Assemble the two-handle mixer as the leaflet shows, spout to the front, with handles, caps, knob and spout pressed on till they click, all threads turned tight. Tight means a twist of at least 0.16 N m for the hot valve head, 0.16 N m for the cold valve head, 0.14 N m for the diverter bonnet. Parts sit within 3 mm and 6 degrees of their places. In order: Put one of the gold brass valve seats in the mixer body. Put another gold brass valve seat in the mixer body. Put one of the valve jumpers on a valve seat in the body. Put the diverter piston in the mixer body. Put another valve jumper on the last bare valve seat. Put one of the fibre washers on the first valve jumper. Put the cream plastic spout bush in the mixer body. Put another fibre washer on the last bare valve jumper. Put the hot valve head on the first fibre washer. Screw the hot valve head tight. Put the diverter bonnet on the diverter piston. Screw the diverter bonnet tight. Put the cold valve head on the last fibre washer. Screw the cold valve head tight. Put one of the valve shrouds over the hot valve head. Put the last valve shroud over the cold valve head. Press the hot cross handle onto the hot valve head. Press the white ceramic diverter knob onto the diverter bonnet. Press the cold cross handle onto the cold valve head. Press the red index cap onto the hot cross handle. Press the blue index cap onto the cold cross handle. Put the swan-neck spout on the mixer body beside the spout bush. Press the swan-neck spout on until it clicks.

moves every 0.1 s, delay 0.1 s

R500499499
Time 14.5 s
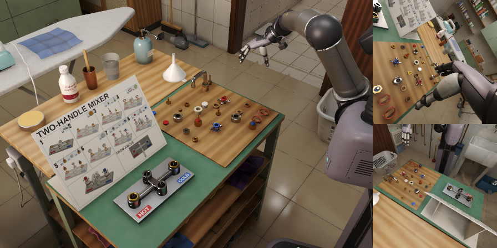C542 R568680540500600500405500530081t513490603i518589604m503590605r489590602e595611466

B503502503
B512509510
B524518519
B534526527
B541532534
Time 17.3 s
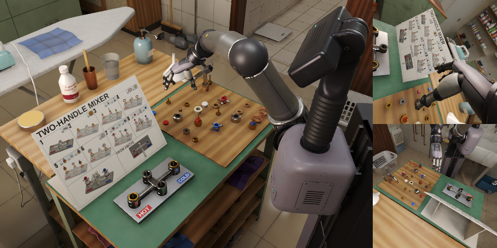C542 R499680501500600500400500508081t513490603i519589604m504590605r489554596e542611435

Rr501496481
Rr500499494
R501499500t500502501i500496501m500498500r500500496
R506500508t500511501i500486501m500489500
R513503519t500511501i500486501m500488500
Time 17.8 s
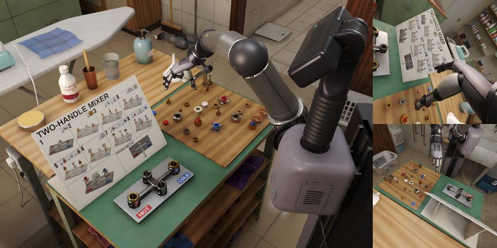C542 R499680501500600500400500508081t513490603i520588605m505589605r491533557e542611435

R520518521500499500500t500514501i500488500m500488500
R526537515t500511500i500490500m500488500
R526555504t500512500i500489500m500488500
R523565494t500512500i500489500m500488500
R518569489501499500500t500502500i500499500m500499500
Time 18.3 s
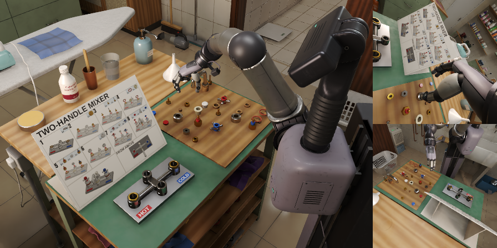C542 R505687507500600500400500508053t513506605i520570606m505573605r491534555e541611444

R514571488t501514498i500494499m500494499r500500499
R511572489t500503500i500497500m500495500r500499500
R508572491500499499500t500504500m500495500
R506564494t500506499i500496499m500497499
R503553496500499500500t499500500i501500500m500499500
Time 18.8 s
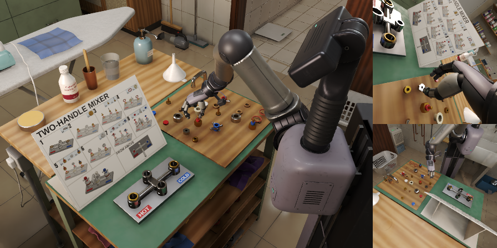C542 R511717503500600500400500506030t513518604i520560605m505561605r491533555e535617458

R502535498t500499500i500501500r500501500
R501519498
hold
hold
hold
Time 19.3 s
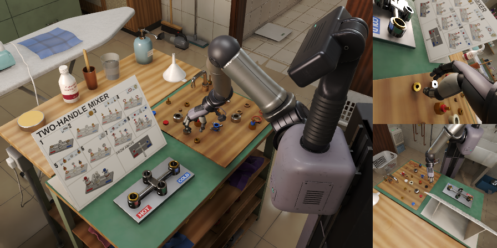C542 R512732503500600500400500506030t513518604i520560605m505561605r491534555e530625466

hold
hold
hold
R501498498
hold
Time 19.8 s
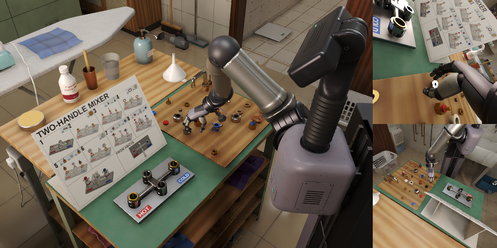C542 R512732502500600500400500506030t513518604i520561605m505561605r491534555e530625466

hold
hold
R503496496500493500500
R507494492500486500500
R513493487500481500500
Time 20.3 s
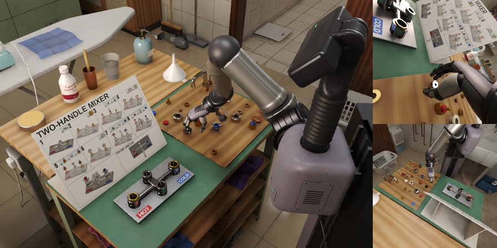C542 R512732502500600500400500504030t513518604i520561605m505561605r491534555e530625466

R518494482500478500500
R523496478500478500500
R525497475500477500500
R527499474500477500500
R526500474500477500500
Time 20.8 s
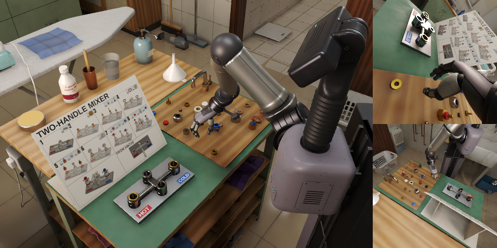C542 R520730494500600500404500473030t513518604i520561605m505561605r491534555e532623466

R524502476500477500500
R521503479500478500500
R516505484500480499500
R512505489500484499500
R507504493500489500500
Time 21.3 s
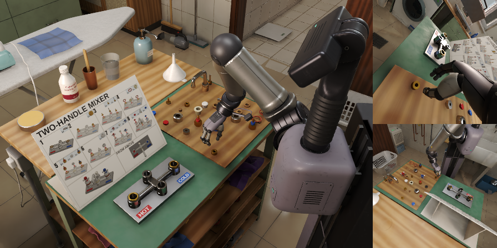C542 R529731486500600500416500446030t513518604i520561605m505561605r491534555e532624467

R504502496500494500500
R501501498
hold
hold
hold
R501510499
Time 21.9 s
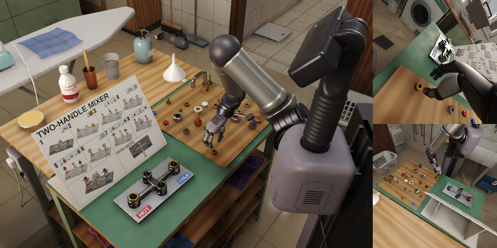C542 R530732485500600500420500440030t513518604i520561605m505561605r491534555e531625467

R501520500
R501528500
R500528500
R500523499
R500516499
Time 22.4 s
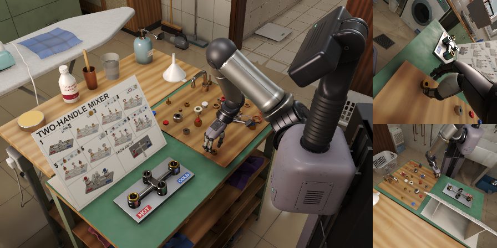C542 R530740485500600500420500440030t513518604i520561605m505561605r491534555e529630472

hold
hold
hold
Rt500504500i500496500m500496500
Rt500505500i500495500m500495500
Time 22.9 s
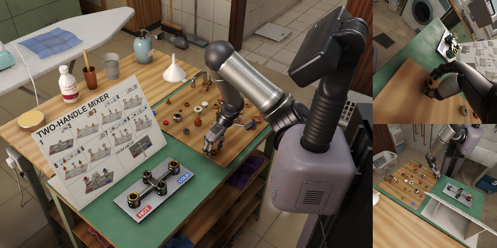C542 R530743485500600500420500440030t513518604i520560605m505560605r491534555e529634475

Ri500495500m500495500
Rt500504500i500495500m500495500
Rt500504500i500495500m500495500
Ri500495500m500495500
Rt500502499i500499499m500499499
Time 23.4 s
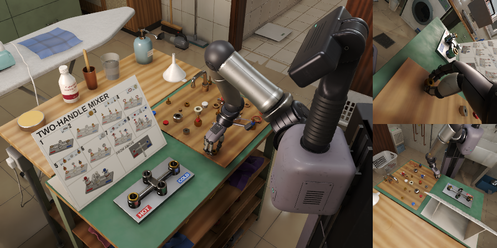C542 R530743485500600500420500440018t513523605i520554606m505554606r491534555e528634475

Rt500506498i500498499m500498498r500500499
Rt501511497i499496499m500496498r500500497
Rt501512497i499495499
Ri499494498m500495498
Rm500494498r500500498
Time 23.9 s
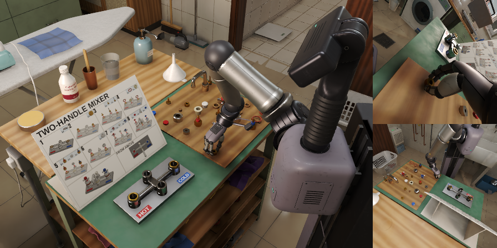C542 R530743485500600500420500440016t513524604i520553606m505554605r491534553e528634475

Rr500500498
Rr500500498
hold
Rr500500498
hold
R500497499
R499486498r500501498
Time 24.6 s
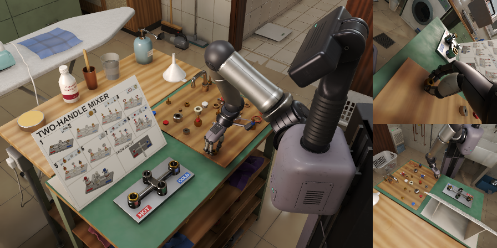C542 R530743485500600500420500440016t513524604i520553605m505553605r491534550e529634475

R496473495
R485464486
R473461475
R461466465500499500500
R454472459
